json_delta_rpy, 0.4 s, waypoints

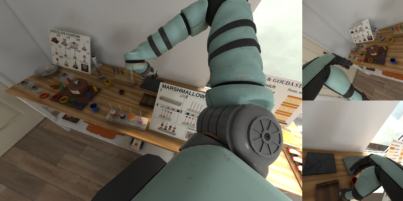R 458 -338 239, 31 -5 -95, -19 -98 -1, 45, tips 13 10 104, 18 69 105, 3 68 105. L 414 146 518, 0 0 -100, -100 0 0, 81, tips 13 10 103, 18 -89 104, 3 -90 105. Base. Head -39 47. Camera 107 -50 607, 46 -43 -78, -62 -78 6

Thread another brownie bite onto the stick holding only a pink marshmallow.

{"right": {"position": {"x": -8.6, "y": -132.9, "z": -64.0}, "rotation": {"roll": -0.2, "pitch": 0.2, "yaw": -25.5}, "thumb": {"thumb_x": 0.1, "thumb_y": 0.1, "thumb_z": 0.0}, "index": {"index_x": 0.0, "index_y": -0.1, "index_z": 0.0}, "middle": {"middle_x": 0.0, "middle_y": -0.8, "middle_z": -0.1}}, "left": {"position": {"x": 0.4, "y": -1.1, "z": 0.4}}, "base": {"forward": -0.1, "left": -0.2, "turn_left": 0.0}}
